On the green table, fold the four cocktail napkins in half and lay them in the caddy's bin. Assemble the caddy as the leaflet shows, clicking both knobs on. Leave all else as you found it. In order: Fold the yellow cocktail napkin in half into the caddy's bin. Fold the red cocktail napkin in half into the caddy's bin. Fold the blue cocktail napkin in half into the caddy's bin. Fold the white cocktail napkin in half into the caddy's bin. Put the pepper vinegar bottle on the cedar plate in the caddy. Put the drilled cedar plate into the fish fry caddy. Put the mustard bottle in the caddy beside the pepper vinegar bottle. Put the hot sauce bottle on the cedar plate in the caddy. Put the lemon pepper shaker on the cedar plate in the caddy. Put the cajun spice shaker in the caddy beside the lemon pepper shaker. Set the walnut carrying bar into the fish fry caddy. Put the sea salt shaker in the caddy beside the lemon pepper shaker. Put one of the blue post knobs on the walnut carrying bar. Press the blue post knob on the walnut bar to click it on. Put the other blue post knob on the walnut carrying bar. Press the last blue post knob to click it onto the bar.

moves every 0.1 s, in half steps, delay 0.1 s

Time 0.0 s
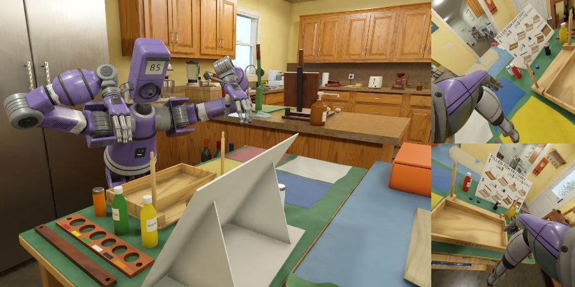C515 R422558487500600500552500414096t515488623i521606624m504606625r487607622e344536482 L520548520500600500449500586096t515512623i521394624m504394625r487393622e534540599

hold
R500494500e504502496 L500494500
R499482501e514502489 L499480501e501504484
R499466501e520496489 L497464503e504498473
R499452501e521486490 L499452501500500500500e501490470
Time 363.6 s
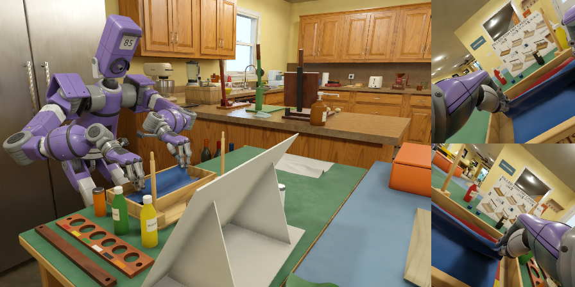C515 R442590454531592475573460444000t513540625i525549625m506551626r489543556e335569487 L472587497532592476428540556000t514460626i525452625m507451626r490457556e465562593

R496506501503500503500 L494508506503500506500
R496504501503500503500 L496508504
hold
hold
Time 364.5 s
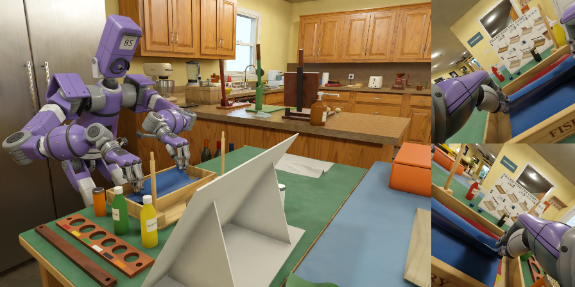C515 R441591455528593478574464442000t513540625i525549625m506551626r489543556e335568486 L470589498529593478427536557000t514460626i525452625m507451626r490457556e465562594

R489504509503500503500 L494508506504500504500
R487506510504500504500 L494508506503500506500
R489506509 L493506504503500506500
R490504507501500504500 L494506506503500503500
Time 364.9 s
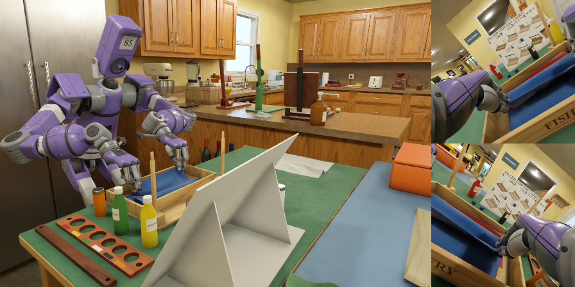C515 R438592457526594480574467442000t513540625i525549625m506551626r489543556e333568486 L469591499526594480426533558000t514460626i525452625m507451626r490457556e464563594

R492504506501500504500 L496506504503500503500
R493502504503500503500 L497506503
L499502501501500501500m498509496
R499500501
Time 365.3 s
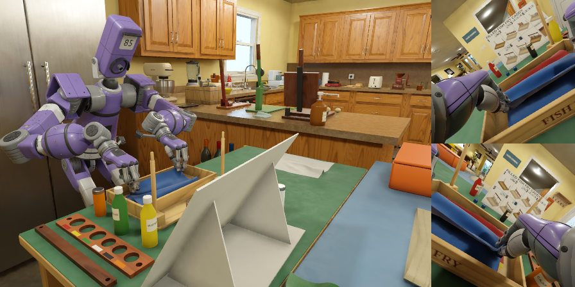C515 R437593458524595481575469441000t513540625i525549625m506551626r489543556e332567486 L468592500524595481425531559000t514460626i525452625m507450626r490457556e464563594

L500500500
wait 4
Rt503513496i497495498m499495497 Lt502485495i498504498m500506496r500500501
Rt502502498i499506501m500503498r501499504 Lt502496498i500495501m501496498r500501504
Rt502490499i500515501m500513499r501499505 Lt501509499i500485501m501485499r500503507
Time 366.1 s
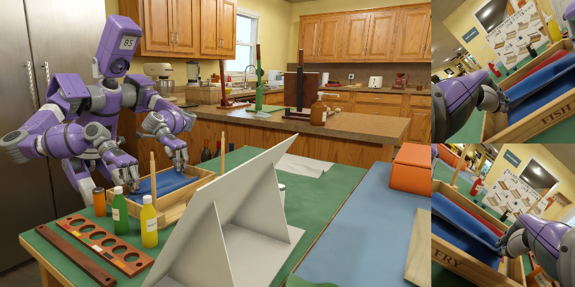C515 R437593458524595481575469441000t513540625i525549625m506552626r489543556e332567486 L468592500524595481425531559000t514460626i524452625m505451626r490457556e464563594

Rt502486500i500516501m500515500r501497507 Lt501513499i500482501m501483499r500501506
Rt501486501i500515500m500513501r500498507 Lt501514499i500483499m500485500r500501506
Rt500493500i499508499m500506500 Li499491499m500493500r500500504
Lt500503500m500498500
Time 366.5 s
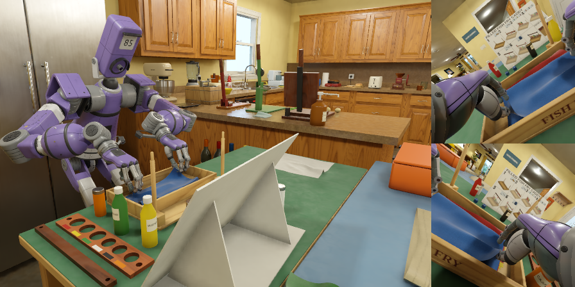C515 R437593458524595481575469441024t515527625i524566626m506567625r490540565e332567486 L468592500524595481425531559023t515472624i524434625m506433625r490459564e464563594

hold
hold
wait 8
R501500501
hold
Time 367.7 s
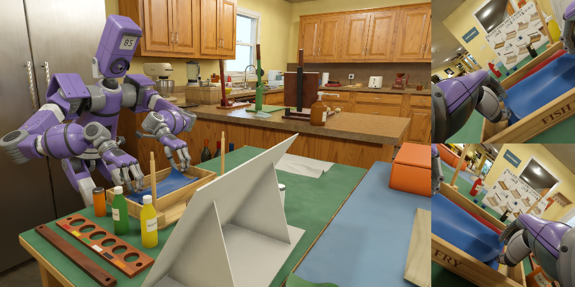C515 R437593458524595481575469441026t515527624i523567625m506568625r490540566e332567486 L468592500524595481425531559026t515474625i523433625m506432625r490459566e464563594

hold
hold
R494500497 L503500506
R489500494 L504500510
R486498492501500501500 L506500514501498501500
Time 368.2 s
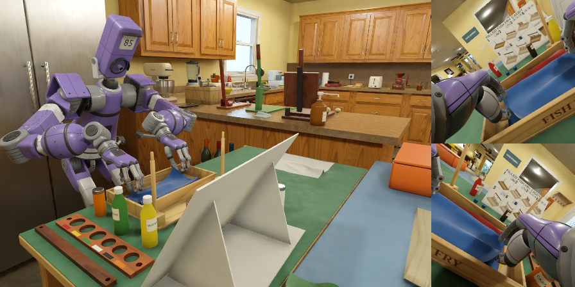C515 R436593457524595481575469441026t515527624i523567625m506568625r490540566e331567486 L469592501524595481425531559026t515474625i523433625m506432625r490459566e465564595

R484496490 L507498516
R483492489 L507496516500500503500
R482490493501498501500 L507492518
R483484494 L504484518501500501500
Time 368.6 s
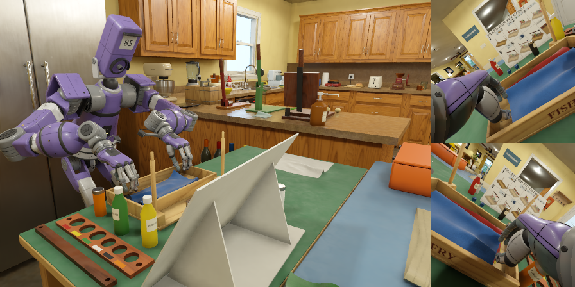C515 R433592456523596482576471441026t515527624i523567625m506568625r490540566e328565486 L470591504523596481425530559026t515474625i523433625m506432625r490459566e466564598

R484476493501500501500 L502478516
R487470499501500504500 L497472511503500503500e509480503
R490466504503500506500 L496468510504500507500e507476496
R492464511506500506500 L493464510506500508500e506476494
